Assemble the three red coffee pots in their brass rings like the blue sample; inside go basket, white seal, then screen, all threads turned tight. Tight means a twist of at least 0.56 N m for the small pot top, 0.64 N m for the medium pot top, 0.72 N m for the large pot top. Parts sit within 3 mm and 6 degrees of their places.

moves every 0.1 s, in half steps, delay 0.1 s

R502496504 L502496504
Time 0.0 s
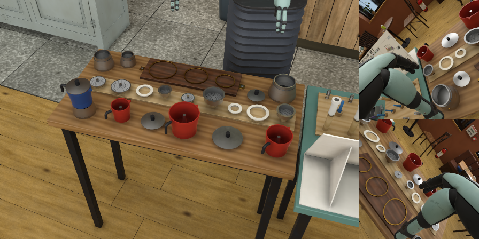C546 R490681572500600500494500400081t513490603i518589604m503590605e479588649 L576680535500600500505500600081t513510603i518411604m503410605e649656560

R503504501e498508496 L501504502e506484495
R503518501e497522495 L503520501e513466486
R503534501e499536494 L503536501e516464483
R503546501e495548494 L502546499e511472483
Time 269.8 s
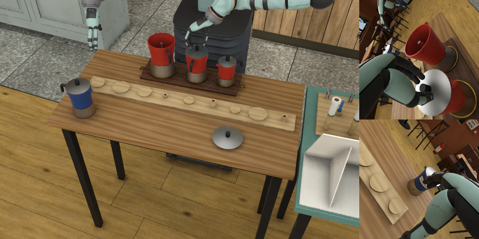C546 R419704545501600500498500400081t513478596i518601597m503602598e393656638 L509707542500600493600501507029t513482604i517440605m503440606e602648526

Lt500501500
hold
Li500499500
L502496501
hold
L502490501
L502476501
L506466492500498500500
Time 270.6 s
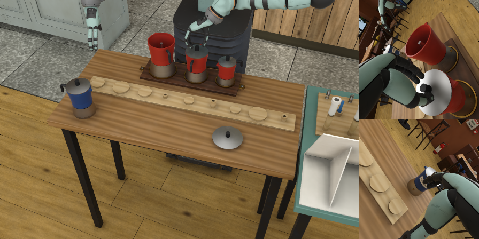C546 R419704545501600500498500400081t513478596i518601597m503602598e393656638 L509705541500600493600501507030t512482604i517439605m503440606e602646526

L511462474502494499500
L517472449502488501500t500499500m500501499
L525496426502486501500t501494499i500502500m500503499
L531514412502484499500t500499500i500499500m500501500
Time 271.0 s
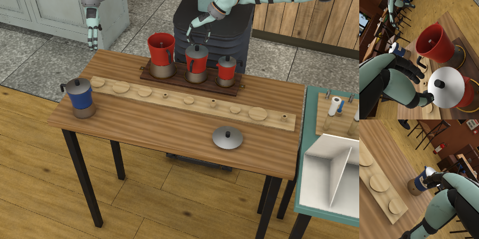C546 R419704545501600500498500400081t513478596i518601597m503602598e393656638 L511700533500600495599501514029t513481604i517439605m503440605e608644528

L532526408500482500500t500496499i500502500m500501500
L530530408501482502500t500502500i500500501m500499500e516518504
L531530410501484502500m500499500
L531530410500484500500t500503501
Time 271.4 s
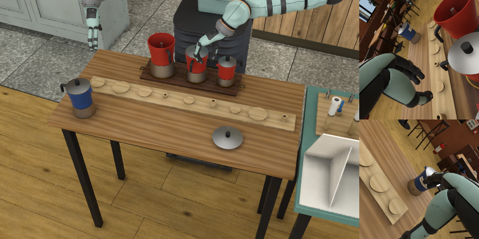C546 R419704545501600500498500400081t513478596i518601597m503602598e393656638 L519707510500600497596501527026t513479604i517440606m503441605e612648529

L531532410500482500500
L531532410502482499500
L531532410502484499500
L531532410500482500500
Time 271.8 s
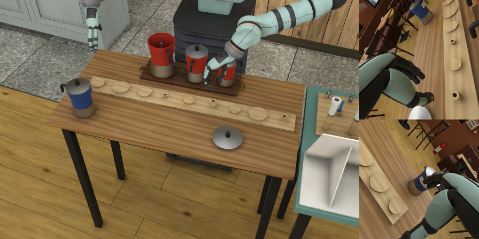C546 R419704545500600500498500400081t513478596i518601597m503602598e393656638 L525714490500600499592500540028t513481605i517440606m503440605e612653529

L531532410500482500500
L528534415500484500500
L525536420498484501500
L521540434498486501500
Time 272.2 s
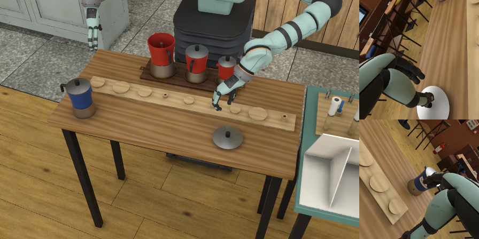C546 R419704545500600500498500400081t513478596i518601597m503602598e393656638 L531721472500600500587500550028t513481605i517440606m503440605e607661526

L517544456500488500500
L509534474500492500500
hold
L501500502
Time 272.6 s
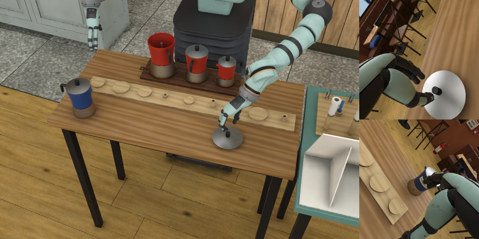C546 R419704545500600500498500400081t513478596i518601597m503602598e393656638 L534730463500600501583499556028t513481605i517440606m503440605e603667526

hold
hold
hold
hold
hold
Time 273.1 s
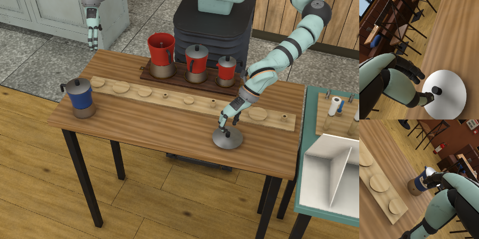C546 R419704545501600500498500400081t513478596i518601597m503602598e393656638 L534730463500600501583500556028t513481605i517440606m503440605e603667526

L499496502
hold
hold
hold
L503518503498500501500
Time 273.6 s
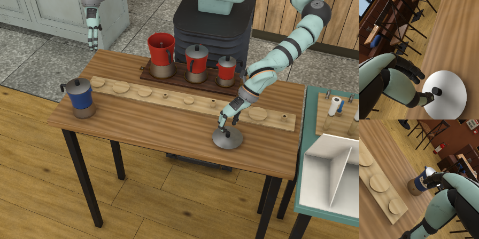C546 R419704545501600500498500400081t513478596i518601597m503602598e393656638 L533730463500600500583500556028t513481605i517440606m503440605e603667526

L505538503
L503542503e490522501
L501534504
L502516501
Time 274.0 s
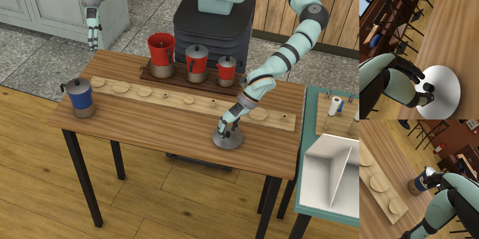C546 R419704545501600500498500400081t513478596i518601597m503602598e393656638 L534739463500600500583500556028t513481605i517440606m503440605e601671526

hold
hold
Lt500496500i500505499m500502500
Lt500494500i500507499m500505500
hold
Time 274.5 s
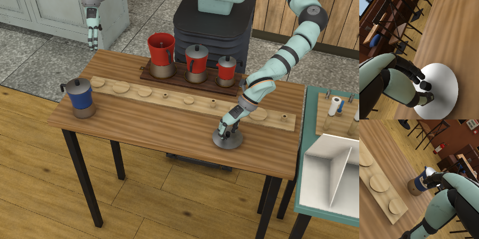C546 R419704545500600500498500400081t513478596i518601597m503602598e393656638 L534739463500600500583500556023t513478605i517444605m503442605e601671526

Lt500495500i500504500m500505500
Lt500496500i500504500m500505500
Lt500495500i500504500m500505500
Lt500495500i500504500m500505500
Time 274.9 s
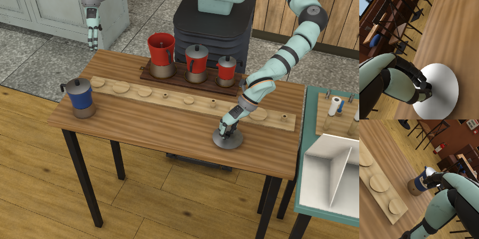C546 R419704545501600500498500400081t513478596i518601597m503602598e393656638 L534739463500600500583500556011t513473605i517449605m503449605e601671526

Lt500498499i500501500m501500500
Lt500495498i500503499m500500499
Lt501493497i500504498
L501494504t501492498i500506498m500502499
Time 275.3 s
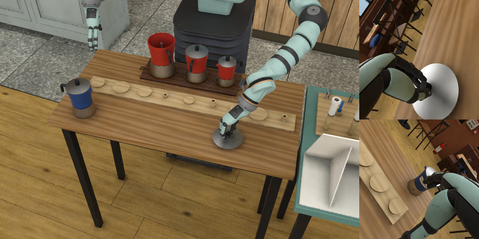C546 R419704545500600500498500400081t513478596i518601597m503602598e393656638 L534739463500600500583500556010t513472604i518449605m504450604e601671526

L501474504
L501448504
L498426509
L490410517i499507498
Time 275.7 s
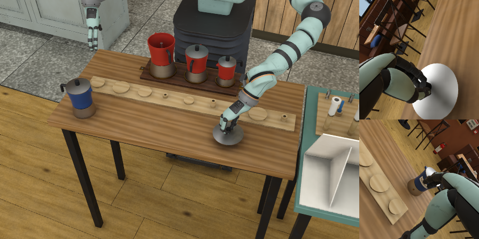C546 R419704545501600500498500400081t513478596i518601597m503602598e394655638 L533730464500600500583500556009t513471604i518449605m504451604e604666526

L482406530
L471410546e509440504
L462426563e503442503
L453442576
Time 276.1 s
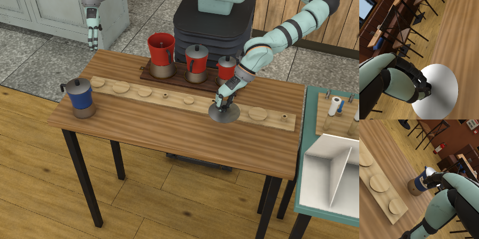C546 R419704545501600500498500400081t513478596i518601597m503602598e393656638 L526710475500600499583501556009t513471604i517449605m504451604e607653527

L446456582
L445470586
L446476588
L444476589
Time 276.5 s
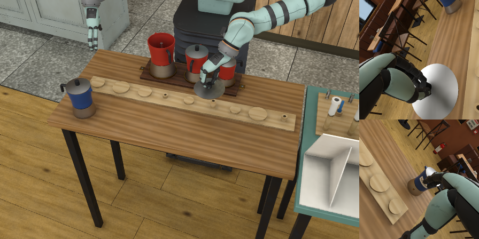C546 R419704545501600500498500400081t513478596i518601597m503602598e393656638 L515704492500600499583500556009t513471604i517449605m504451604e604645527

L444476589
L444476589
L444476589
L446476588
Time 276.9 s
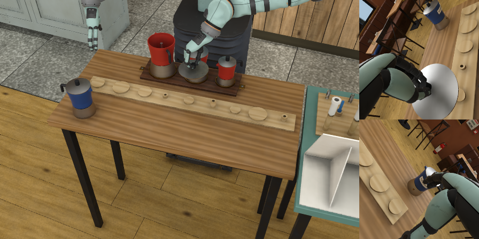C546 R419704545500600500498500400081t513478596i518601597m503602598e393656638 L502700511500600499583500556009t513471604i517449605m504451604e594640525

L446476588
L445476586
L445476586
L446478588
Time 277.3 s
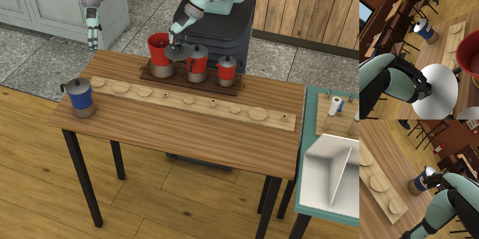C546 R419704545500600500498500400081t513478596i518601597m503602598e393656638 L488695533500600500583500556009t513471604i517449605m504451604e580634526

L447482584e422468518
L452488578501500502500
L462502565
L474514547
